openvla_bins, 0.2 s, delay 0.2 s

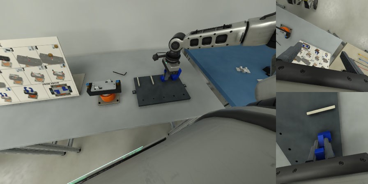R 171 -93 568, 0 58 81, -16 -80 57, 14. L -472 -51 -9, 0 58 81, -92 32 -23, 110. Base. Head -23 54. Camera 457, 0 -58 -81

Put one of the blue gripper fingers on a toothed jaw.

105 121 106 128 106 96 0 128 128 128 128 128 128 255 128 128 128 128 128
